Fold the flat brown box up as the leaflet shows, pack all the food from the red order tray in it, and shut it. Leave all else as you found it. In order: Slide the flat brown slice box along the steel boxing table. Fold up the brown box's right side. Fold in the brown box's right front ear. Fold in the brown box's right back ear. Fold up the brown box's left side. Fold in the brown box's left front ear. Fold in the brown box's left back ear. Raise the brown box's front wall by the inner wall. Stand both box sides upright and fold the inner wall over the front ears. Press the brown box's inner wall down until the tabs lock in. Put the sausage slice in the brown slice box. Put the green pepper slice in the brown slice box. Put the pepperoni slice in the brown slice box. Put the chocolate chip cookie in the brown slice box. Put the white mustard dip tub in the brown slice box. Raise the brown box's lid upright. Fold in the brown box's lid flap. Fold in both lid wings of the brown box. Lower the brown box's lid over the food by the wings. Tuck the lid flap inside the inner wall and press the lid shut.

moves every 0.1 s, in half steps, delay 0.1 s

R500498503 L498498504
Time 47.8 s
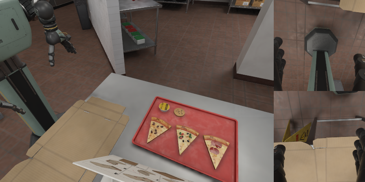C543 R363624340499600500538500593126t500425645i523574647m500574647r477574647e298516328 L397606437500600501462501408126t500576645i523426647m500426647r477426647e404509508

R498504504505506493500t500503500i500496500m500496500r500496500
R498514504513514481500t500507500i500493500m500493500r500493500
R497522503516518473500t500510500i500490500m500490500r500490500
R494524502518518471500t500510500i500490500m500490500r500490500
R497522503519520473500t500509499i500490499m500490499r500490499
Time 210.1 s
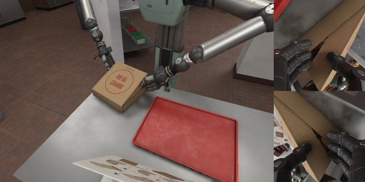C543 R455642460536568437516562576028t500477645i523523646m500523646r477523646e406552566 L511643415429568516431437464028t500523645i523477647m500477647r477477647e626551402

R507498499
R501496507498498501500t500492501i500502500m500502500r500502500 L507498502t500506501
R482490529t500487501i500506500m500506500r500506500 L536490487
R464480547504500502500t500484500i500509500m500509500r500509500 L559482467500500497500t500503500
R465464551515508503500t500490499i500511500m500511500r500511500 L550474454499492490500t500498499
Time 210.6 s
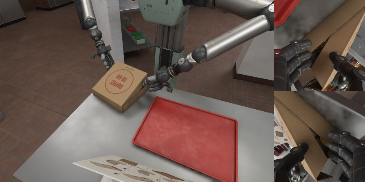C543 R452641464536569437516562577040t500468646i523526646m500526646r477526646e407551570 L516641413429569517431438464033t500528646i523477647m500477647r477477647e629550404

R480452538528514502500t500493499i500511500m500511500r500511500 L519472446500484479500t500497499
R499442514545522500500t500493499i500512500m500512500r500512500 L477474440501476467500t500497499
R510436494558528503500 L445474439500472460500
R512432487561530506500e473428362 L432472440500468457500e364448444
R515430490562530504500e487414347 L433470441500468457500t500499500
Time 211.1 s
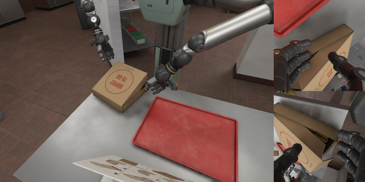C543 R449627469525588460530532590067t500457645i523542646m500542647r477542647e407542568 L514635398447585505425456450031t500526645i523477647m500477647r477477647e624543401

R517430496562530504500 L437468443497468457500
R522428494563530506500 L436468447497468457500
R529430488563530506500e545408339 L426472448500468457500
R540444473555528505500e567402349 L410486454500470460500
R554468453537518503500e570432367 L391508472499478472500
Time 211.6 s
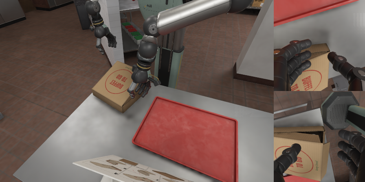C543 R454609467516598508555484582069t500456645i523543646m500543646r477543647e409520529 L495628381483598495432485428030t500525645i523477647m500477647r477477647e582530394

R567494440520508501500e561476387 L381528494498486483500
R574508439e551504403 L380540511
R571512441e545510421 L389544519
R559510452 L412538518
R548508461 L430532513
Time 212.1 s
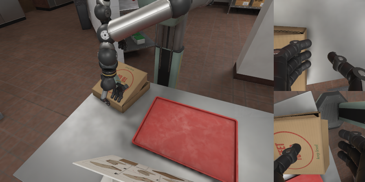C543 R471609452515597520560475576069t500456645i523543646m500543646r477543647e425512501 L465636380495600494438492422030t500525645i523477647m500477647r477477647e538537408

R544508465 L440530510500500500500e406556590
R530506474 L455520510e428546579
R512502490 L478502506497502503500e470526536
L500498503e494514508
Le498508504
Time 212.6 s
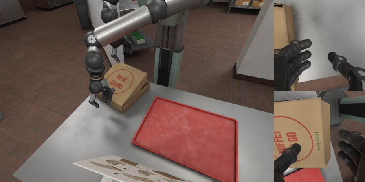C543 R478611445515597520560475576069t500456645i523543646m500543646r477543647e432514492 L452641382495600493437491422030t500525645i523477647m500477647r477477647e520547425

L508500503500500500500
hold
hold
R505520509492500507500 L507516505
R513548518482500516500 L511538504
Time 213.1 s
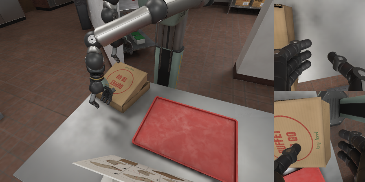C543 R478611445515597519560476576069t500456645i523543646m500543646r477543647e432514492 L453642382495600493437491422030t500525645i523477647m500477647r477477647e519548425

R518564521473500521500 L516544510
R518564521471500522500 L519532516
R512552514479500516500 L515514514
R506534500 L509502508
R498524494497500503500
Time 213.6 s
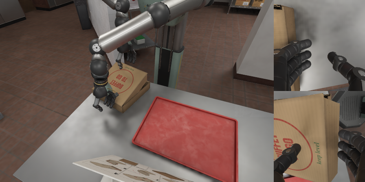C543 R481627449499600499562501579069t500456645i523543646m500543646r477543647e431520490 L455650384495600493438491422030t500525645i523477647m500477647r477477647e522552422

R495522494497500503500
R495520494
R493518492497500503500
R492516491
R491514487497500503500i500500501 L505498503
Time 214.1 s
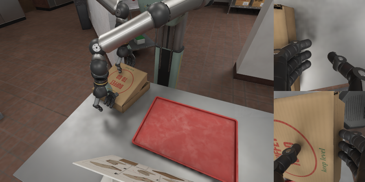C543 R479633446498600497562504579070t500456645i523543646m500544646r477544646e431524488 L455650384495600493437491422030t500525645i523477647m500477647r477477647e522551422

R492510488
hold
Ri500497500m500497500r500497500 Lr500499500
Rr500496500
R500500500m500496500
R500510500494500505500i500496500r500495500 Lm500499500
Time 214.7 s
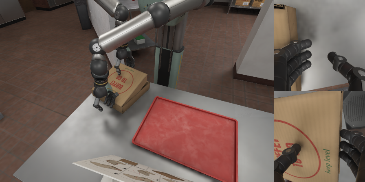C543 R478634445497600496562505579072t500456645i523545647m500545646r477545646e431525488 L455650384495600493437491422030t500525645i523477647m500478647r477478646e522551422

R499526498486500512500m500496500e511506488 Lr500498500
R500534500482500513500i500496500m500495500
R503534503484500512500r500495501 Li500499500
R503526503r500494501 Lr500497501
R502514499502500499500i500496500m500495501 Lm500498501
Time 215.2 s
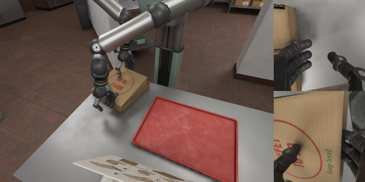C543 R478641445490599487560517578071t500456645i523544647m500544646r477545646e433528485 L455650384495600493438491422029t500525645i523478647m500478646r477479646e522552422

R500508497509500492500i500496500r500494500 Lm500497501r500496501
R500506500511502491500 Li500498500
R503508503511502491500m500495500
R505506506513500491500i500497500m500497500r500496500 Lr500496501
R510506512t500505500m500498499r500498499 Lm500497500r500496501
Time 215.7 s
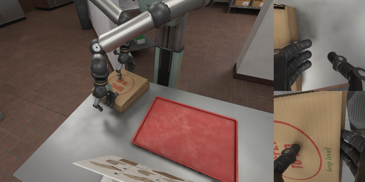C543 R479644446494599492561510578073t500454645i523544647m500544647r477544647e432530485 L455650384495600493438491422030t500525645i523478646m500478647r477478646e522552422

R516504518t500510500i500497500m500498499r500497499
R514502519t500514499i500496499m500497499r500497499
R509500511503500497500t500501500i500502500m500501500r500501500 Li500500501
Rm500502500 Li500501500
R503500503t500495501 Li500501500
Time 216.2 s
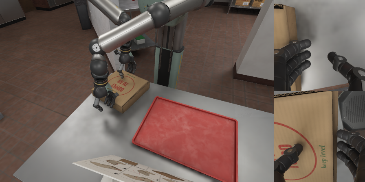C543 R481644449496600496561506579063t500460644i523540646m500541646r477541646e432531485 L455650384495600493438492422031t500525645i523476647m500476647r477476647e522551422

Rt500495501 Lm500499500
R505504506495500504500t500495501r500501500
R508508509486500512500 Lr500498500
R509510513481500514500 L504498502500498500500
R510512515481500514500t500499500
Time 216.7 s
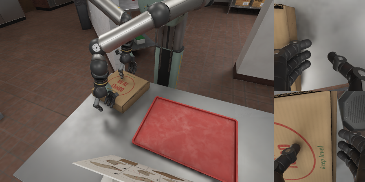C543 R482645449493599491561511578071t500454645i523543647m500543646r477542647e433532484 L455650384495600493438492422031t500525645i523477647m500476646r477477647e522551422

R510512515482500516500 L503498500
R510512515482500516500t500502500 Lm500500501
R508512509486500512500t500503500 Lm500501500r500501500
R501514502t500504500 L504498499
R499512498t500505500
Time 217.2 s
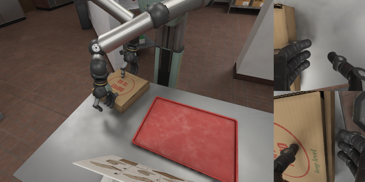C543 R483648452480595475558532575074t500451645i523543647m500543646r477543647e440535478 L455650383495600493438492422031t500525645i523477647m500476647r477475647e521552423

R499508498t500506499 Lr500501500
hold
Rt500505500
hold
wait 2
Rt500505500
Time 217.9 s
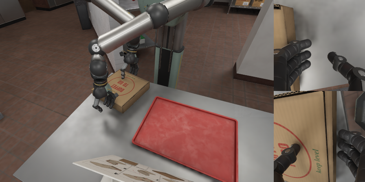C543 R483650451480594474558533575070t500454645i523543647m500543646r477543647e440536478 L455650383495600493438492422031t500525645i523477647m500477647r477477647e521553424

L507496505
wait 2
R503502503t500505500
hold
R503500503 L505496503
R505480506e500480503 L506470500
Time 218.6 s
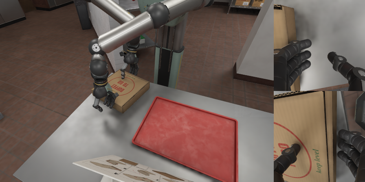C543 R483650451479594474558533575070t500455645i523543647m500543646r477543647e441536478 L455650383495600493438492422031t500525645i523477647m500477647r477477647e521552423

R506452510 L506436498500498500500
R499436517502502499500t500501500 L528422502500496500500
R487436525505502496500t500498500 L561430513502494499500
R475438532508504493500t500497500 L585438522504494499500
R457442542511508491500 L603446527504492499500
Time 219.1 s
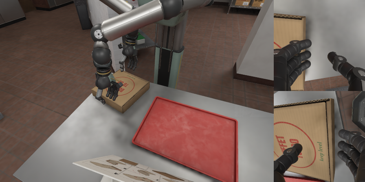C543 R481637455481595476559530575067t500458645i523543647m500543646r477543647e438526482 L463635384496600493441492420031t500525645i523477647m500477647r477477647e531540413

R442444553512510487500e422456599 L614450531505492496500e610454444
R436446558514510485500 L617452534505492496500e604450458
R433446560515510487500 L618452535505490496500e604444471
R436448561515510487500 L620454534506490495500e602452480
R436446558515510487500 L621452533507490496500e603448490
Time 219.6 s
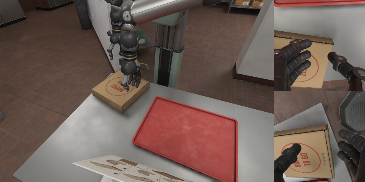C543 R465622470491599490569514571069t500456645i523543647m500543646r477543647e419515508 L493621392497600496447495415031t500525645i523477647m500477647r477477647e562525398

R435446556515510487500 L620454531507490496500e601454497
R446456547512508490500 L602462526506492495500e585470500
R471476528508504493500 L558480515
R494494508504502499500
hold
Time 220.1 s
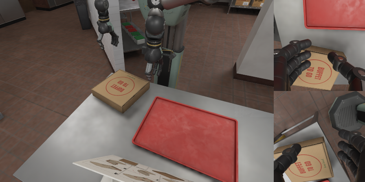C543 R452612482501600499574500567069t500456645i523543647m500543646r477543647e411512536 L517612399500600499453499412031t500525645i523477647m500477647r477477647e586516397

hold
L503498503
hold
R502496506
hold
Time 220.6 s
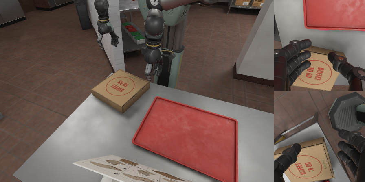C543 R452612481500600500574500567069t500456645i523543647m500543646r477543647e411512535 L516612398500600500453500412031t500525645i523477647m500477647r477477647e586516397

hold
hold
hold
hold
hold
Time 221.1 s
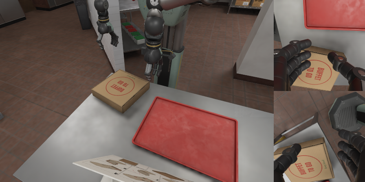C543 R452612481500600500574500567069t500456645i523543647m500543646r477543647e411512536 L516612398500600500453500412031t500525645i523477647m500477647r477477647e586516397

hold
hold
hold
hold
hold
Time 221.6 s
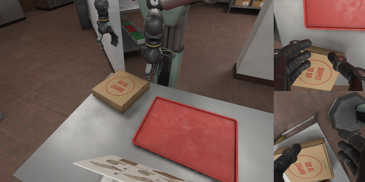C543 R452612481500600500574500567069t500456645i523543647m500543646r477543647e411512536 L516612398500600500453500412031t500525645i523477647m500477647r477477647e586516397

hold
hold
hold
hold
hold
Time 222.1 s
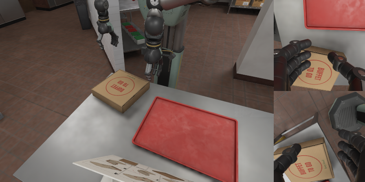C543 R452612481500600500574500567069t500456645i523543647m500543646r477543647e411512536 L516612398500600500453500412031t500525645i523477647m500477647r477477647e586516397

done
